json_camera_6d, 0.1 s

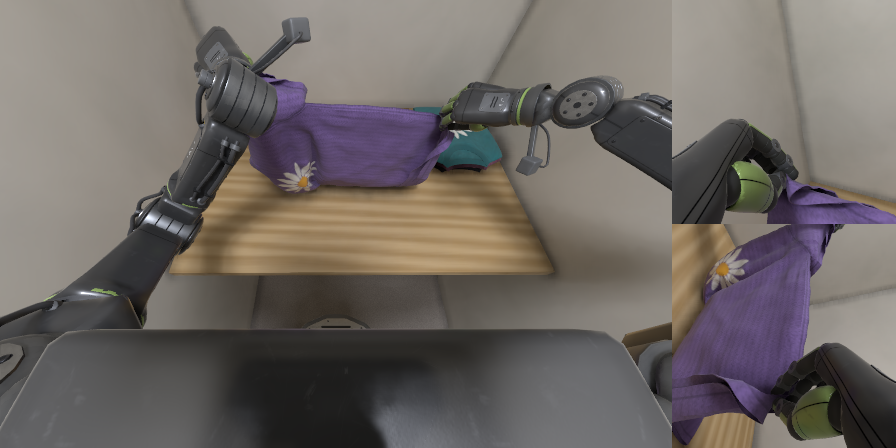R 270 -230 526, 1 -15 99, -95 -31 -4, 0, tips 17 48 121, 23 60 126, 3 54 124, -12 51 122, -27 53 109. L -167 -286 424, 0 -29 96, 66 72 22, 0, tips 11 -56 117, 23 -54 124, 2 -61 127, -12 -52 122, -28 -53 109. Base. Head 0 60. Camera 645, 0 -50 -87
{"right": {"position": [0.270, -0.230, 0.526], "rotation": [-0.313, 0.938, 0.149, -0.950, -0.311, -0.041], "gripper": 0.000, "thumb": [0.017, 0.048, 0.121], "index": [0.023, 0.060, 0.126], "middle": [0.003, 0.054, 0.124], "ring": [-0.012, 0.051, 0.122], "little": [-0.027, 0.053, 0.109]}, "left": {"position": [-0.167, -0.286, 0.424], "rotation": [0.755, -0.627, -0.192, 0.655, 0.722, 0.222], "gripper": 0.000, "thumb": [0.011, -0.056, 0.117], "index": [0.023, -0.054, 0.124], "middle": [0.002, -0.061, 0.127], "ring": [-0.012, -0.052, 0.122], "little": [-0.028, -0.053, 0.109]}, "base": [0.000, 0.000, 0.000], "head": [-0.001, 1.046]}

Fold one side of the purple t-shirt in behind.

{"right": {"position": [0.270, -0.208, 0.532], "rotation": [-0.313, 0.942, 0.123, -0.950, -0.311, -0.035], "gripper": 0.000, "thumb": [0.021, 0.081, 0.099], "index": [0.020, 0.033, 0.113], "middle": [0.005, 0.046, 0.119], "ring": [-0.012, 0.051, 0.122], "little": [-0.027, 0.053, 0.109]}, "left": {"position": [-0.167, -0.264, 0.429], "rotation": [0.762, -0.628, -0.159, 0.648, 0.737, 0.193], "gripper": 0.000, "thumb": [0.020, -0.078, 0.102], "index": [0.019, -0.034, 0.114], "middle": [0.004, -0.044, 0.118], "ring": [-0.012, -0.051, 0.121], "little": [-0.028, -0.053, 0.109]}, "base": [0.000, 0.000, 0.000], "head": [-0.003, 1.045]}
